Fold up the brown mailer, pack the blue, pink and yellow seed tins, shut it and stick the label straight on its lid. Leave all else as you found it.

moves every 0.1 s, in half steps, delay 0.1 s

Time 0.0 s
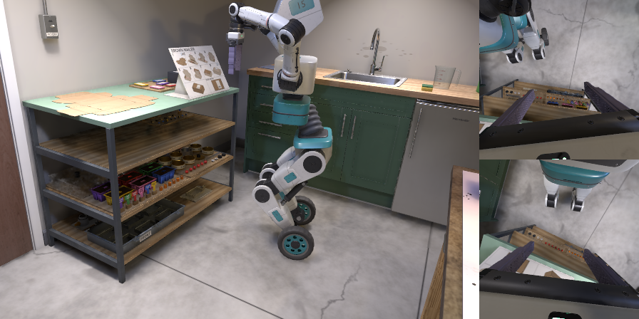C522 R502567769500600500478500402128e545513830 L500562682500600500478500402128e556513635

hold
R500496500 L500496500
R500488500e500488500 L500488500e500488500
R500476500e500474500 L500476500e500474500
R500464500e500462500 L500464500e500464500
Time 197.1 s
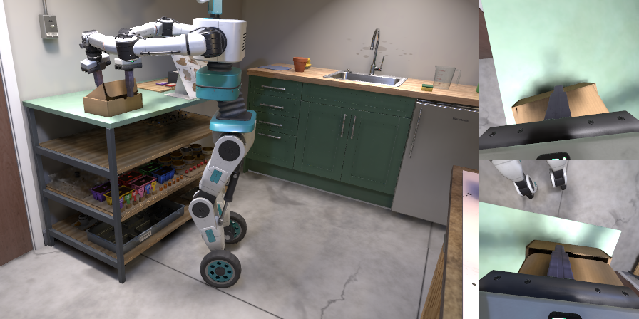C522 R379596676500600500454500411000e409520745 L341595688496594534551473582000e397535613

hold
L507474490497500492500
L517440479493498488500
L540434470493498488500
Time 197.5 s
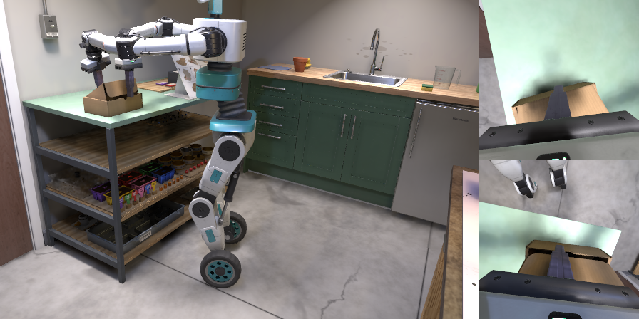C522 R379596676499600500454500411000e409520745 L341593688498594533550473582000e397534614

L560456459493500488500
R500510500501500502500 L558480461496500491500
R502510499504498505500 L545498473
R502510499505498506500 L529512485
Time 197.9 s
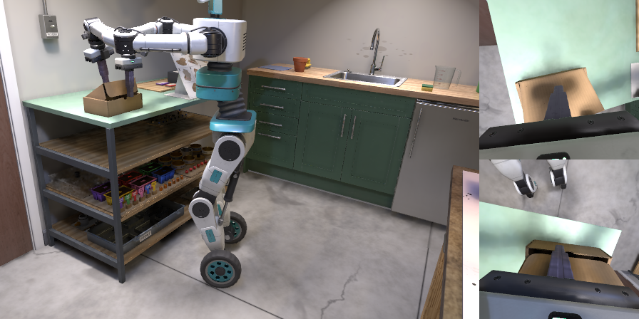C522 R379596676499600500454500411000e409519745 L352582680504596529548473584000e398529605

R500510500503498508500 L516518491
R500510500503500508500 L512524493
R498510501504500505500 L512530493
R498510501502500503500 L510528493
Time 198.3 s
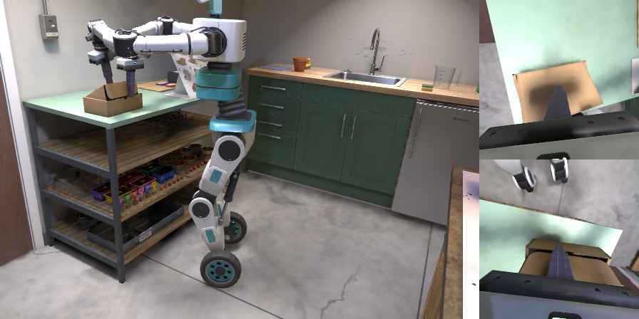C522 R379596676493600503455499411000e409518744 L356585678504596529547473584000e399531600

R500506500502500503500 L505522496
R504496499504500505500 L502514496
R512480493505500506500 L500508497
R543456477504500509500 L502512499
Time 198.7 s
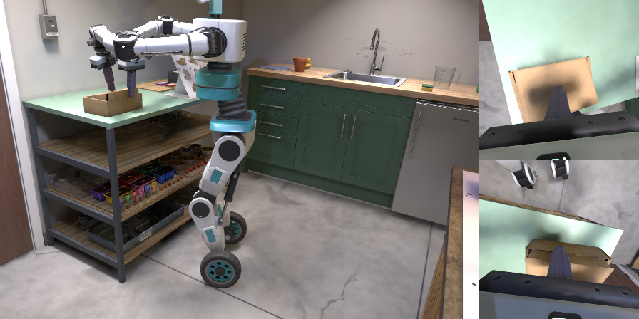C522 R380596676490599505455500411000e409517743 L358589677505596529547472584000e400533598

R564444466504500509500 L503522498
R546462475 L502528499
L502532499
R501500502 L500522500
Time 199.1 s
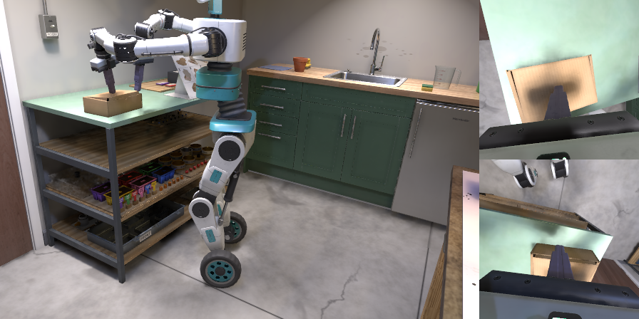C522 R389586671484598508455500411000e410510739 L358593677505596529547472584000e400535598

hold
hold
hold
L498462501
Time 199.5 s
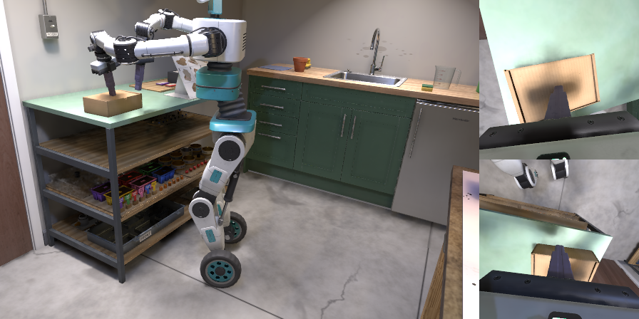C522 R390586671484598508455500411000e410510739 L358595677505596529547473584000e400536598

L500424500
L498436501
R502500499 L500478500
hold
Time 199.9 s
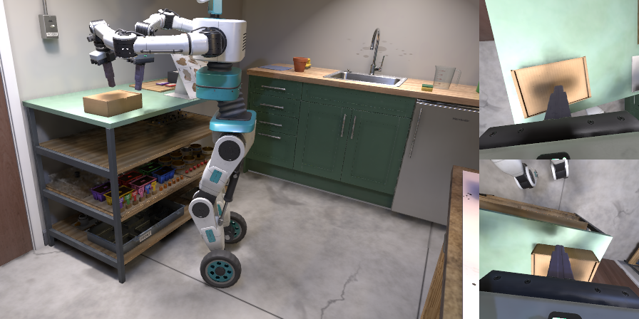C522 R390586671484598508455500411000e410510739 L359584677505596528547473584000e399531598

hold
R500500500 B499500501
B496500507
B489500518
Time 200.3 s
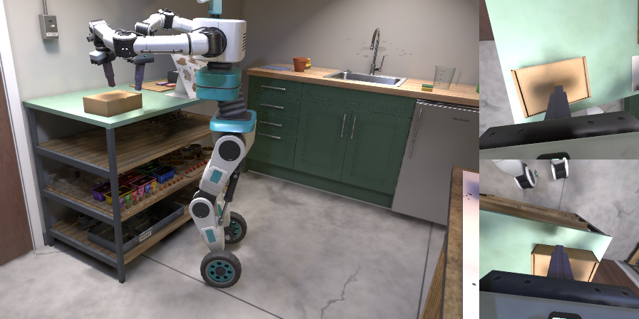C522 R390586670485598508455500411000e410510739 L359584677505596528547473584000e400531598

B481499531
L502498496 B474499543
R503498498 B468499553
B463498562
